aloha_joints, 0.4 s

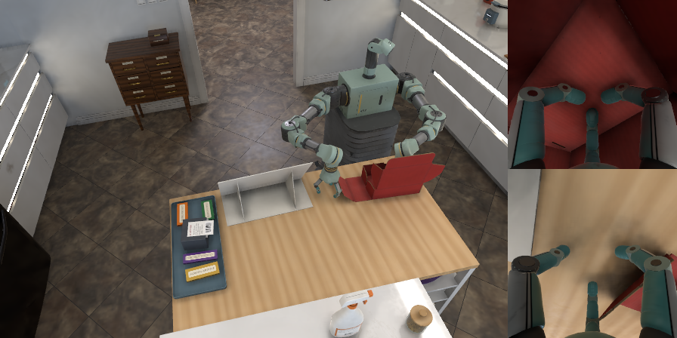R joints 93 58 -85 88 -130 120 86, 515 -396 24, 0 0 -100, 10 99 0, 76, tips 0 -46 147, 40 23 146, -40 23 146. L joints 93 -3 -91 61 -124 110 99, 555 -70 -3, 2 0 -100, 35 94 1, 25, tips 0 22 127, 18 -9 127, -17 -10 127. Torso joints 246. Base. Camera 1558 -893 1370, -69 9 -72, 21 97 -8
[1.619, -0.051, -1.580, 1.072, -2.159, 1.920, 1.720, 0.18, 0.000, 0.022, 0.127, 0.018, -0.009, 0.127, -0.017, -0.010, 0.127, 1.624, 1.008, -1.489, 1.540, -2.261, 2.091, 1.496, 0.54, 0.000, -0.046, 0.147, 0.040, 0.023, 0.146, -0.040, 0.023, 0.146, 0.246, 0.000, 0.000, 0.000]

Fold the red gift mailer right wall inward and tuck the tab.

[1.594, -0.055, -1.587, 1.059, -2.162, 1.905, 1.717, 0.27, 0.000, 0.028, 0.133, 0.023, -0.013, 0.132, -0.023, -0.013, 0.133, 1.586, 0.947, -1.437, 1.578, -2.234, 2.076, 1.607, 0.81, 0.000, -0.068, 0.147, 0.059, 0.034, 0.147, -0.060, 0.034, 0.147, 0.246, 0.000, 0.000, 0.000]
